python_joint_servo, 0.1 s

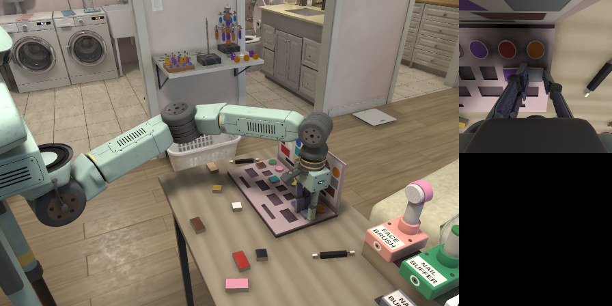R joints -7 103 91 69 77 94 130, 772 -299 876, 0 0 -100, -22 -97 0, 27. Torso joints 588. Base. Camera 202 -755 1492, 49 70 -52, 81 -59 -3
arm.servo_j([-0.115, 1.802, 1.582, 1.206, 1.352, 1.638, 2.268])
arm.gripper.move(0.027)
torso.move(0.588)
base.move(0.000, 0.000, 0.000)

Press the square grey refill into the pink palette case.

arm.servo_j([-0.113, 1.804, 1.581, 1.203, 1.348, 1.644, 2.269])
arm.gripper.move(0.042)
